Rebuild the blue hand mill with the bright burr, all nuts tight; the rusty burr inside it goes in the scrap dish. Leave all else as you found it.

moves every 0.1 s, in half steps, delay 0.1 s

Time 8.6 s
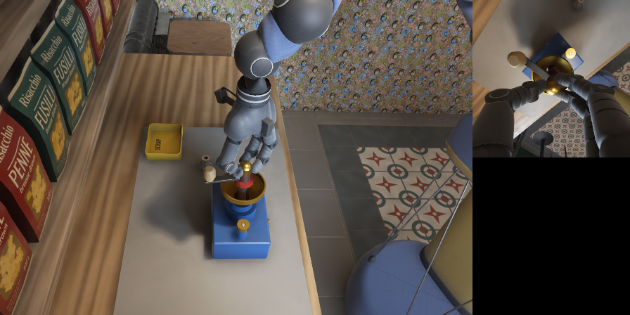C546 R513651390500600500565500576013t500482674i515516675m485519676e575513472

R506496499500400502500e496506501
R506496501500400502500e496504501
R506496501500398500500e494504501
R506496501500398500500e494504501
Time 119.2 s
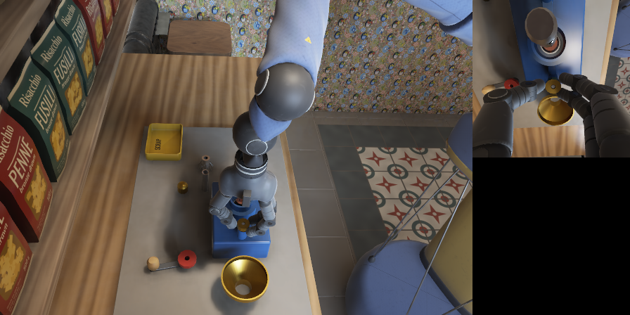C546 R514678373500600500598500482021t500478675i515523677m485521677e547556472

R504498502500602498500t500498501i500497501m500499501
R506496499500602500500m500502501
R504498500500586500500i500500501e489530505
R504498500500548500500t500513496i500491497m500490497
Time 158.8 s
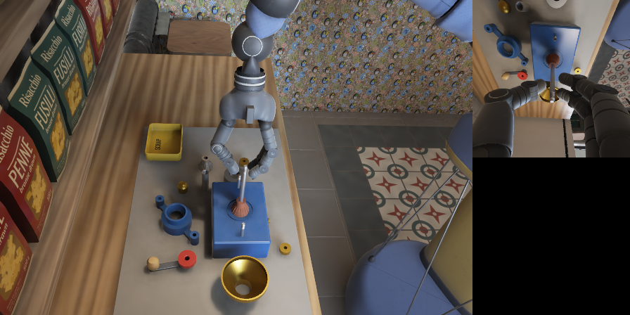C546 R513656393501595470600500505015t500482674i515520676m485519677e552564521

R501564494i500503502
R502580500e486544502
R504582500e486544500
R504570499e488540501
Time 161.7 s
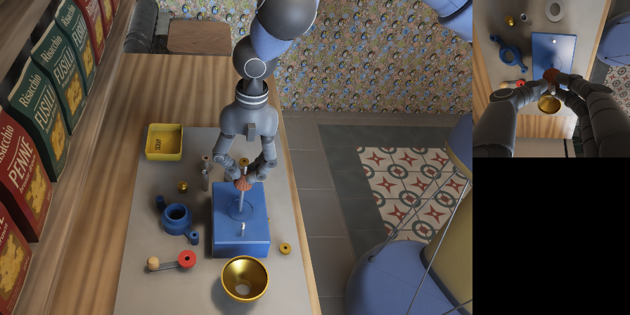C546 R513653391501600495600499505009t500484677i515516677m485514677e552550497

R502418500508500501500e539428464
R495430509e538440483
R488446519e529456493
R469476540e510488513
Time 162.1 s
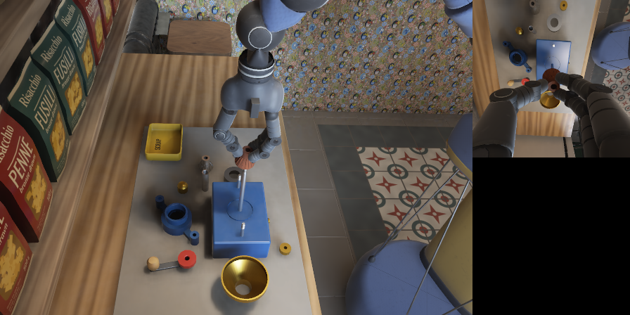C546 R513638392500600500600500505009t500484676i515516678m485515677e561532489

R450506562e496514532
R440532577e487528541
R438544581e485532540
R440548579e479546542
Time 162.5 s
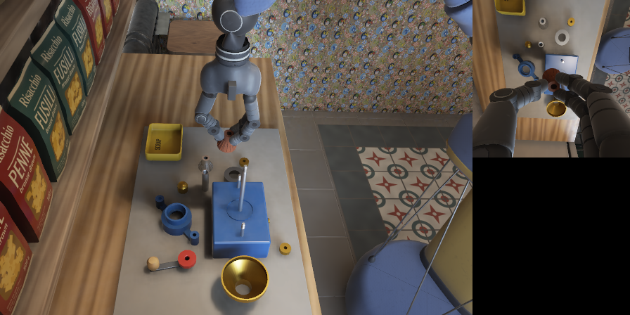C546 R502641406501600500600499505009t500484676i515516678m485515677e562532495

R442550578
R442550578
R442552576
R442554576
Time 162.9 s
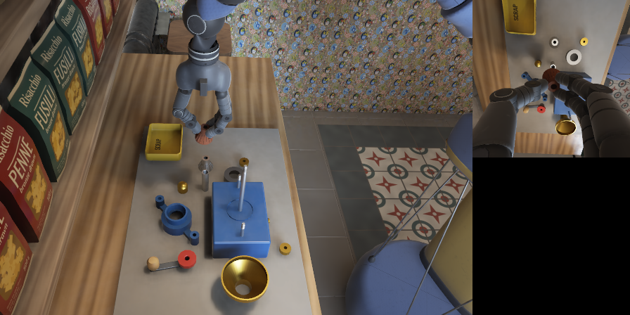C546 R487654424501600500600499505009t500484676i515516678m485515677e557543505

R442556576
R442556576
R443558574e476562527
R445560574e477566525
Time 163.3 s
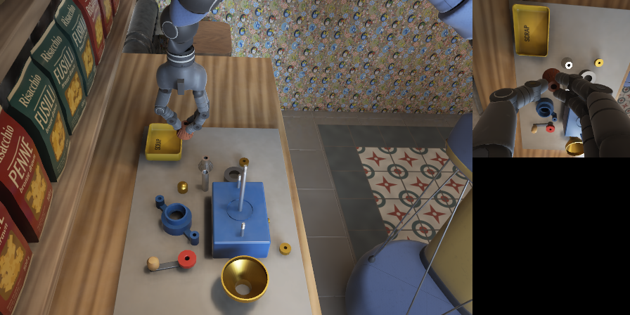C546 R474667440501600500600499505009t500484676i515516678m485515677e554553511

R445562574e480558518
R447562570e482554512
R450558564e478568513
R464550550e480564512
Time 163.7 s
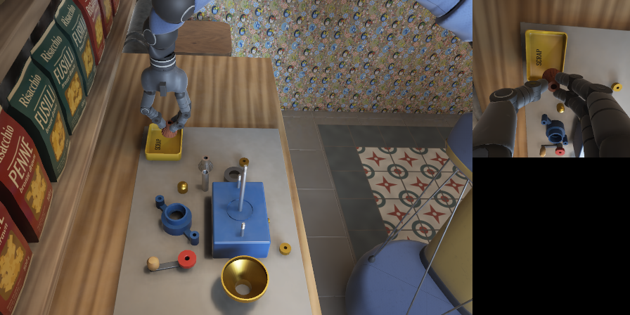C546 R464679453501600500600499505009t500484676i515516678m485515677e551561514

R478536534
R490514513
hold
R504494497
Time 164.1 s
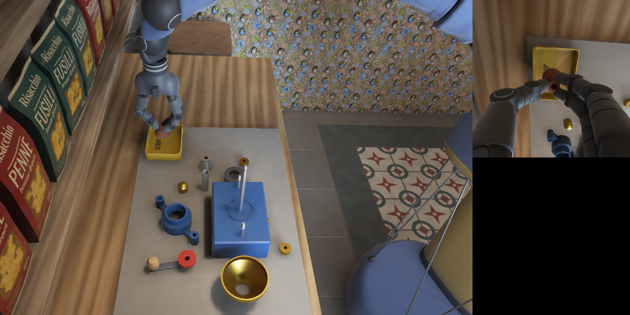C546 R459686460501600500600499505009t500484676i515516678m485515677e549569516

hold
R502500498
R502512496
R505528493
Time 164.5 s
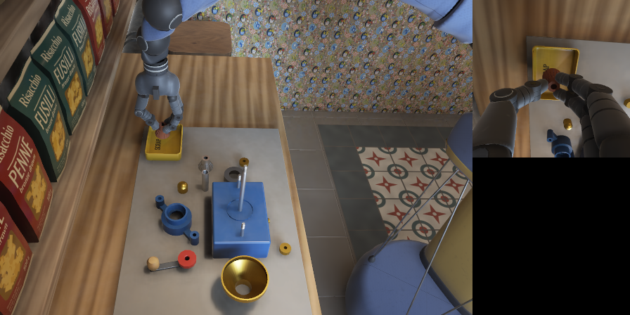C546 R459687460500600500600500505009t500484676i515516678m485515677e549569516

R507538493
R504536497500500502500e488538501
R504526499e489540505
R504518500e492534503
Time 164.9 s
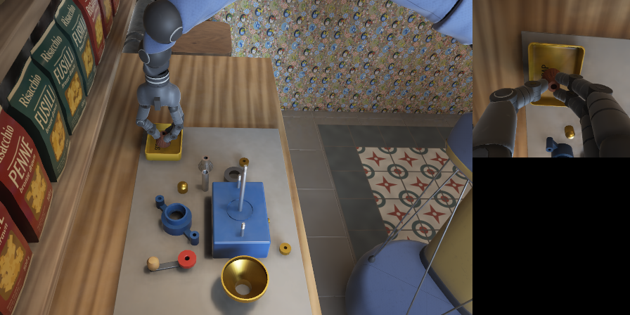C546 R460696459500600500600500505009t500484676i515516678m485515677e547576517

Re492524497
hold
hold
hold
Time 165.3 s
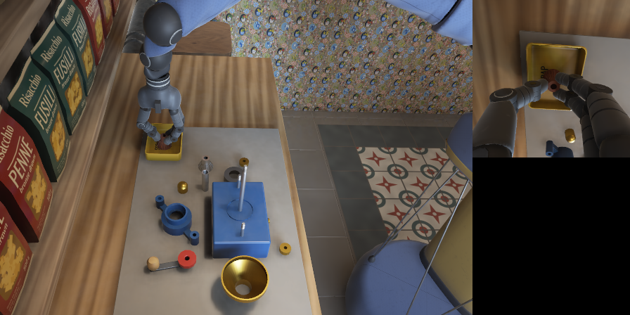C546 R460697459500600500600500505009t500484676i515516678m485514677e547578518

R502500498t500507498i500495499m500496499
Rt500501500i500499500m500499500
Rt500499500i500502500m500502500
R504492499t500498500i500503500m500503500
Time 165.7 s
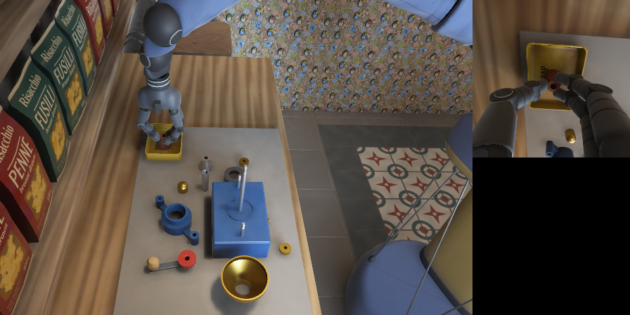C546 R459697459500600500600500505010t500483677i515517678m485515677e547578517

R504472499t500497499i500504500m500504500
R506450497t500494499i500505500m500506500
R528446483
R554456468i500502500m500504501
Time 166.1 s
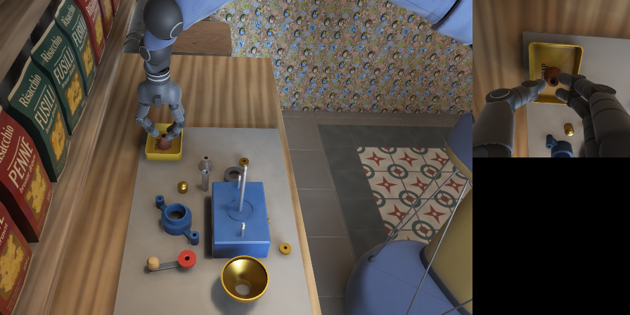C546 R460691458499600500600501505020t500478676i515522678m485520677e547576518

R579472451e510484515
R594488443e508492515
R600504438e504502513
R596516443e501508508
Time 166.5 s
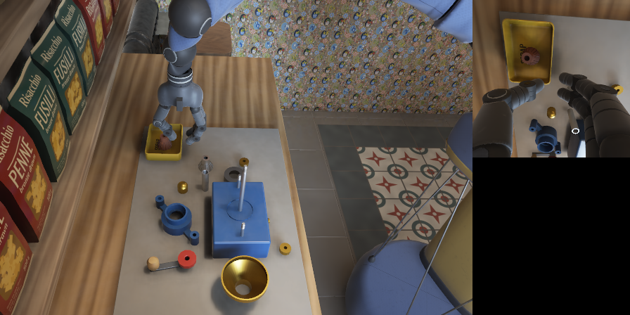C546 R479687446499600500600501506024t500476676i515523678m485523678e551571524

R574520455e498510502
R550522472
R526514485
hold
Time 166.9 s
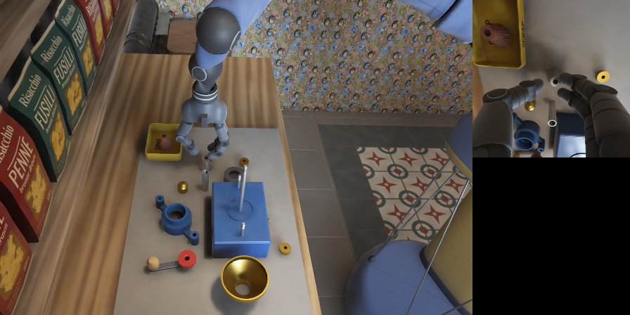C546 R490691440499600501600501506024t500476676i515523678m485523678e551572524

hold
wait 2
R504508499
R506520501
R504524500
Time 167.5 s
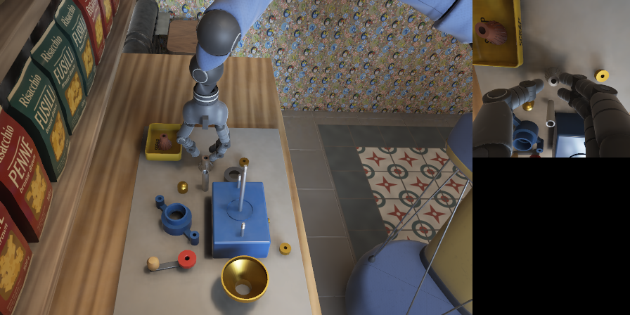C546 R491692440500600500600500506024t500476676i515523678m485523678e551573524

R504518500t500503501i500496500m500496500
R504514499t500504501i500495500m500495500
R504510499t500504500i500495500m500495500
R502504498t500506500i500495500m500495500
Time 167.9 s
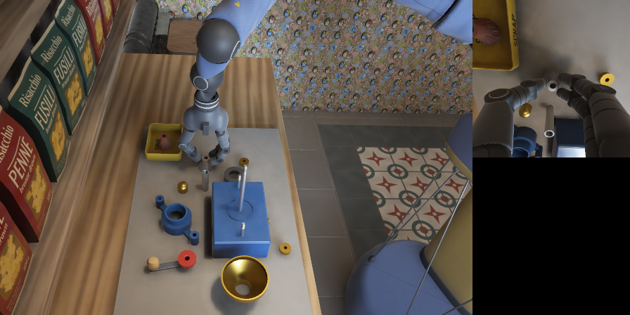C546 R491697440500600500600500506018t500479677i515519678m485519678e550576524

Rt500506500i500495500m500495500
Rt500502500i500495500m500495500
Rt500504497i500497498m500496498
Rt500509495i500494496m500493496
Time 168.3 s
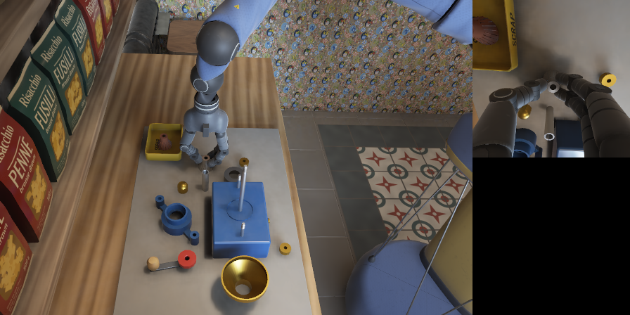C546 R491698440500600500600500506012t500481677i515515679m485516679e550576524

Rt500514494i500491496m500491496
R502492498m500491496
R504470497t500512495
R507446489
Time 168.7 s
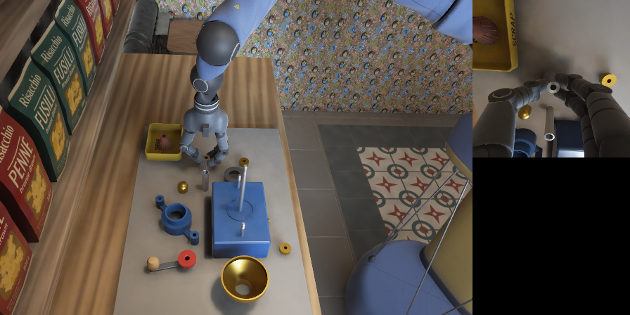C546 R491697440500600500600500506009t500483676i515515677m485515678e550575524

R513420473e506462487
R521406458e505452474
R527398447e504452468
R529404441e507440459
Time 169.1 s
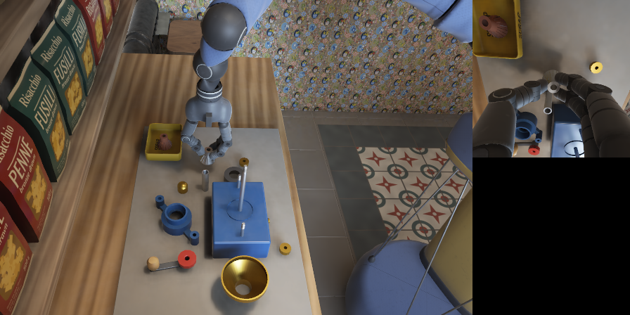C546 R494681434499600500600501505009t500484676i515515678m485515678e552566521

R530408437e510428449
R530410435e510434449
R532412433e515432445
R535414432e519428442
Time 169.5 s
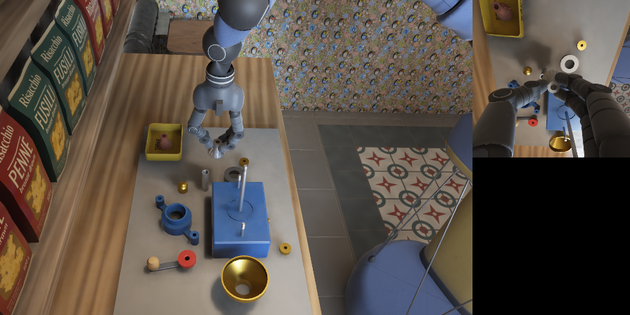C546 R499665423499600500600501505009t500484676i515515678m485515678e554554514

R535414430e517438442
R535418428e511454445
R536424424e518446438
R538430424e524438432
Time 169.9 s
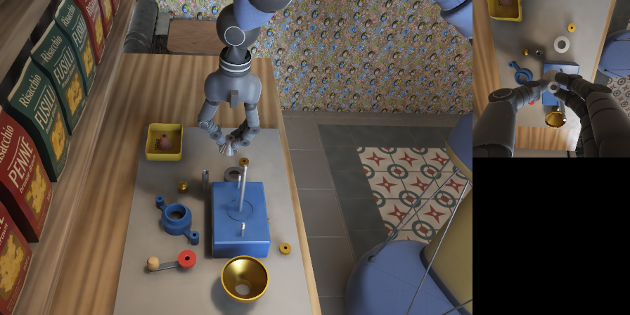C546 R506646406499600500600501505009t500484676i515515678m485515678e559537499

R537444426e518454438
R532464437e506480450
R521496460e494502469
R510518481
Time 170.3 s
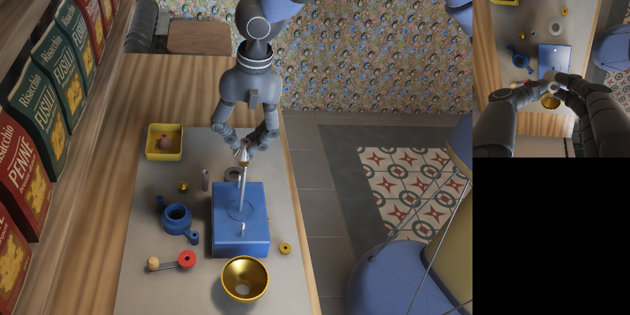C546 R513637392499600500600501505009t500484676i515515678m485515678e562530488

R505516495
R502504498
hold
hold
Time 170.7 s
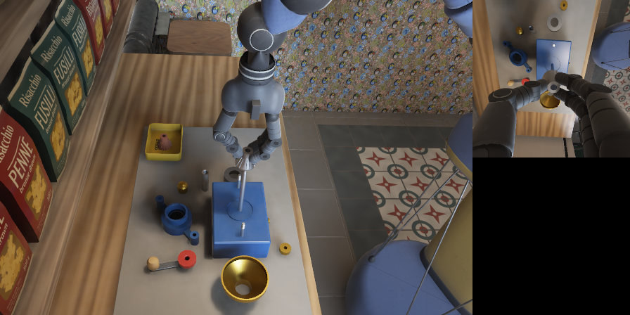C546 R513640391500600500600500505009t500484676i515515678m485515678e561532488

hold
hold
R502500498501500494500
R500504496501500490500
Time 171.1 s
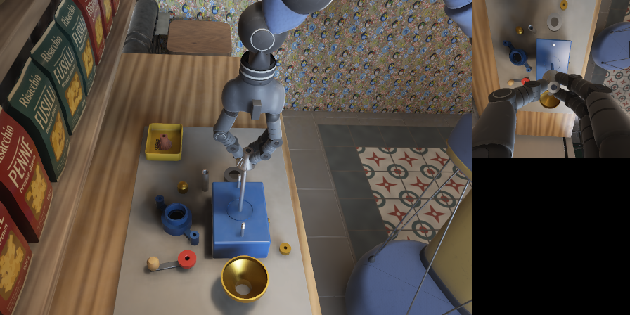C546 R513640391500600500600500505009t500484676i515515678m485515678e561532488

R500508496501500492500
R502508498500500496500
R504508500
R504506500
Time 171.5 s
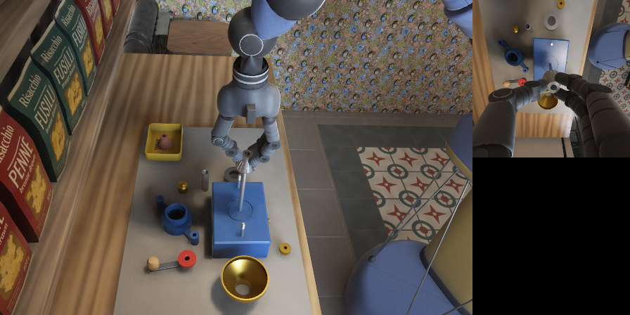C546 R513642391505600501600495505009t500484676i515515678m485515678e560533486

hold
Rt500510496i500490496m500490496
R502496498
hold
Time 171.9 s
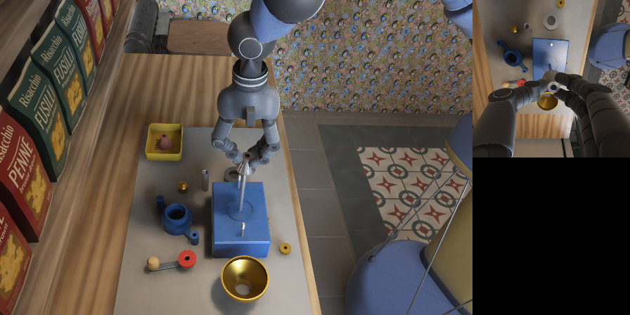C546 R513643391505600500600495505009t500483676i515515677m485515678e559534486

R502498498
R502510498
R504524499
R504538500496500500500
R504546500490500501500
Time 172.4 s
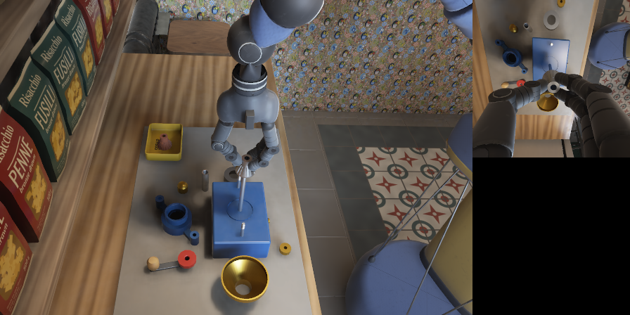C546 R513646391505600501600495505009t500483676i515515677m485515678e558536486

R502554502482500502500e481550558
R504558502477500503500e481558572
R504562502475500503500e480568580
R502562500473500503500e482572580
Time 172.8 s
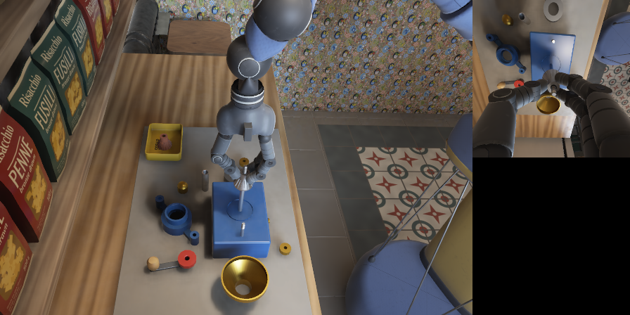C546 R513659391504599488600497506009t500483676i515515677m485515678e553548501

R502564500473502503500e487574577
R502562500475502503500
R502558500482500502500
R502550498490500503500
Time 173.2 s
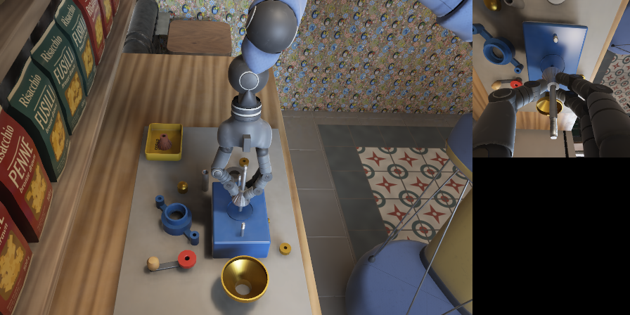C546 R513672392503596474600499505009t500483676i515517678m485514677e551558511

R502538496
R502522496
hold
R502502498t500512495i500489497
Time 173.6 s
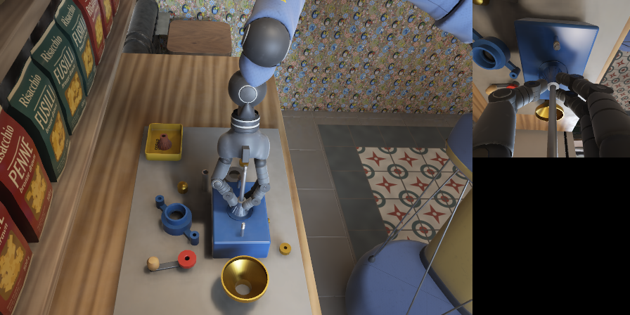C546 R514680391502595470600500506010t500483676i515517678m485513677e550565514

hold
hold
R502496498
hold
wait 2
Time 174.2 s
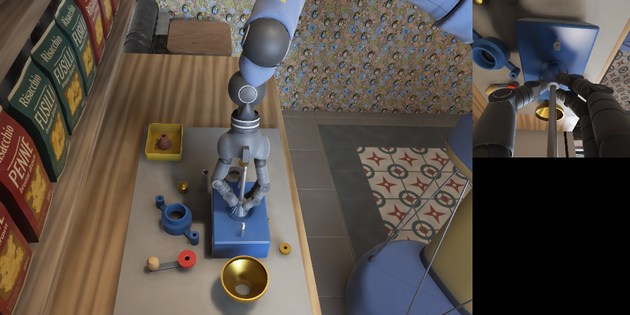C546 R514680392502595470600500506010t500483676i515518678m485513677e550565515

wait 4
R502500498500500500500t500508497i500492498m500495498
R502502498t500502499i500498499m500498499
Rt500499500i500501500m500501500
R502496498t500498500i500502500m500502500
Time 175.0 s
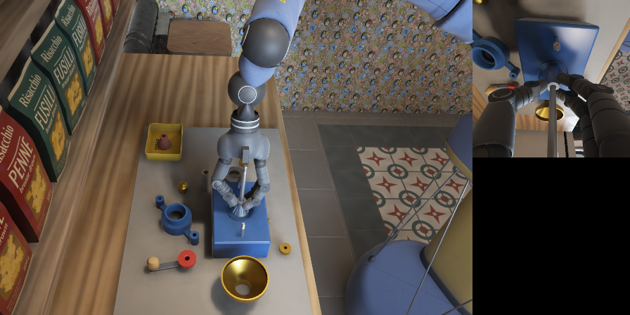C546 R514680391502595470600499506011t500482676i515518678m485514677e550565514

R502476500t500497500i500503500m500504500
R502458502t500496500i500505500m500505500
R503458510t500487500i500513500m500515500
R503472523t500480500i500520500m500522500
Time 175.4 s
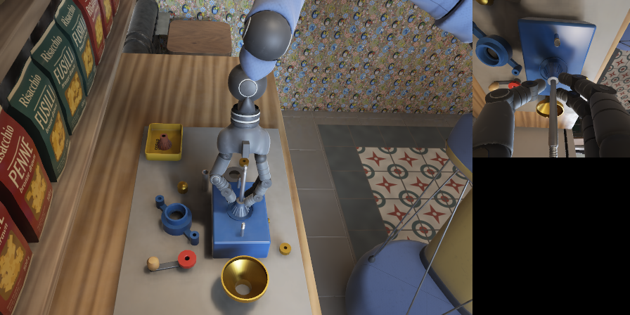C546 R513675392502595470600500506020t500478676i515522678m485519678e550564515

R501492544t500480500i500519500m500522500
R499508560t500487500e516512550
R500520566m500507500e517518557
R500522566498500500500e517522557
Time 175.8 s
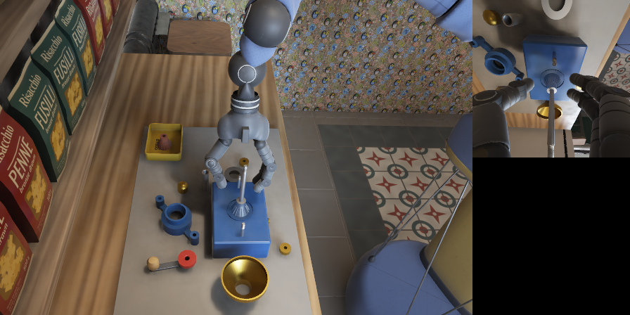C546 R513675402502595470600500505062t500457676i515542678m485542678e553564523

R500524564e517524557
R500528564e517526555
R500532563e516530550
R501532561500500500500e515546556
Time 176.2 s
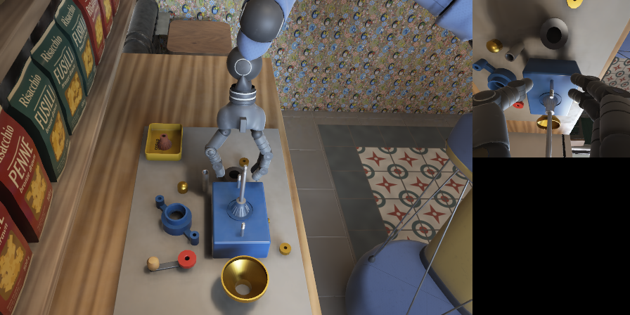C546 R512681415502595468600500505065t500456676i515543678m485543678e557568535

R501536559e513560558
R501542555500500500500e514554552
R501540540e510536533
R501534524500500500500e505526521
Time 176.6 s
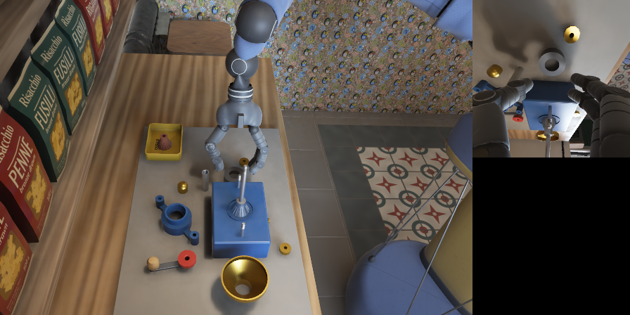C546 R512690427502595468600500506065t500456676i515543678m485543678e561577546

R501520510e501514508
hold
hold
hold
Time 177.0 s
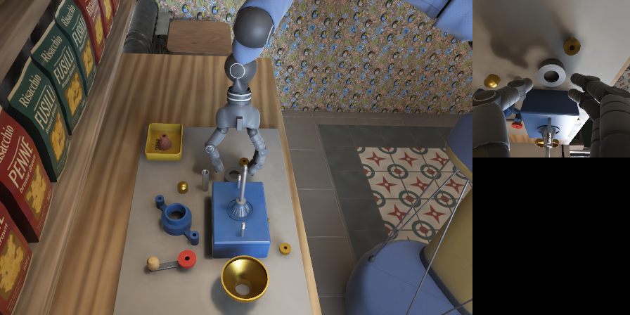C546 R512694430502595468600500506065t500456676i515543678m485543678e561580548

hold
R502510498
R502524498
R502528498
R502522498t500504500i500496500m500496500
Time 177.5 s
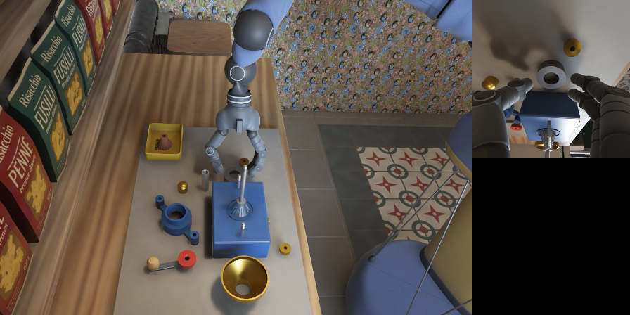C546 R512697430502595468600499506065t500456676i515543678m485543678e560582548

R502516500t500511500i500489500m500489500
R502512500500500502500t500505500i500496500m500497500
Rt500499500i500498500m500498500
Rt500503500i500498500m500498500
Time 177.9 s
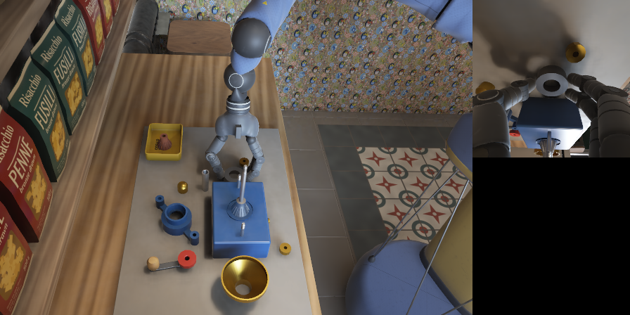C546 R512701430502595468600500506054t500461676i515537678m485537678e560584548

Rt500512498i500491499m500491499
Rt500519495i500486497m500486497
Rt500520494i500485496m500485496
Rt500520494i500484496m500484496
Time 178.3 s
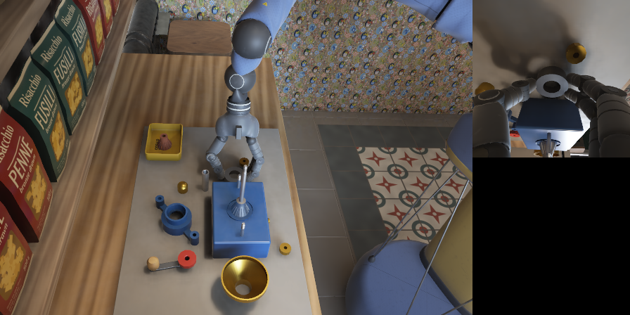C546 R512701430502595468600500506050t500463676i515535678m485536678e560584548

R502492498
R502472498
R502446496e509478507
R503416494e512464503
R505398489e512458499
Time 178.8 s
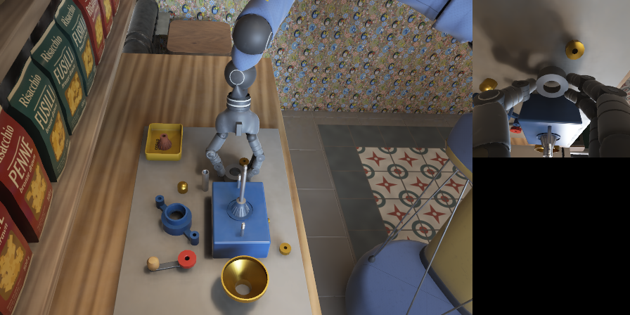C546 R512696430501595467600500506049t500463676i515535678m485535678e561582548

R504388480e509456493
R503390474e504458484
R502392464e501454476
R505398456e498452469
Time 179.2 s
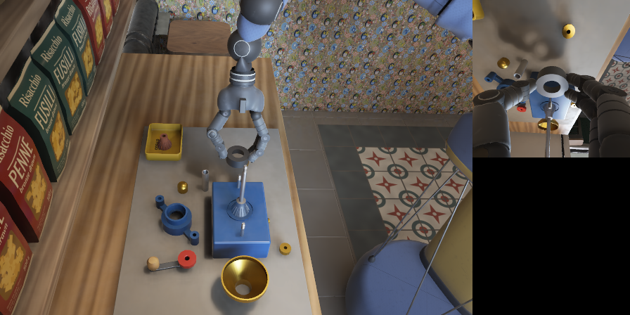C546 R512672425501595467600500505049t500464676i515535678m485535678e563570546

R506400448e495452461
R507406440e491454455
R506414432e488456446
R508418422e485456438
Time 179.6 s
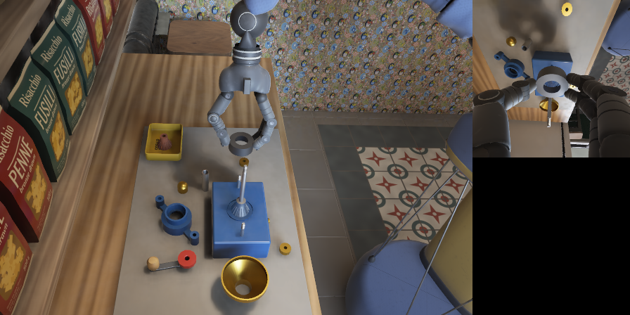C546 R513653414501595468600500505049t500464676i515535678m485535678e562559537

R508432416e482464433
R507444412e480470431
R507474424e481484441
R507502444e483498458
